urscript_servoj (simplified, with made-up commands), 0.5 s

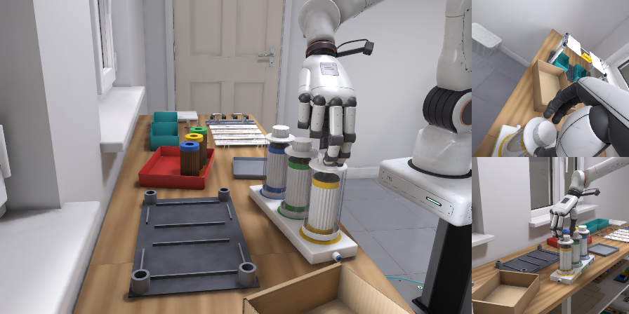R joints 2 2 112 23 69 -111, 533 116 231, 2 -1 -100, 35 94 0, 57, tips 21 27 177, 33 105 178, 9 105 178, -14 57 94, -30 56 84. Torso joints 468. Base. Camera 1004 759 484, -35 -87 -33, -93 37 3
servoj([0.0347, 0.0414, 1.9627, 0.3947, 1.2055, -1.9415])
rq_move(149)
set_thumb([0.021, 0.027, 0.177])
set_index([0.033, 0.105, 0.178])
set_middle([0.009, 0.105, 0.178])
set_ring([-0.014, 0.057, 0.094])
set_little([-0.030, 0.056, 0.084])
set_torso([0.468])
set_base([0.000, 0.000, 0.0000])

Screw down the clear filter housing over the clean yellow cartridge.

servoj([-0.0183, 0.3607, 1.5583, -0.0729, 1.9338, -2.8189])
rq_move(148)
set_ring([-0.014, 0.057, 0.093])
set_little([-0.030, 0.056, 0.085])
set_base([0.000, 0.000, -0.0003])
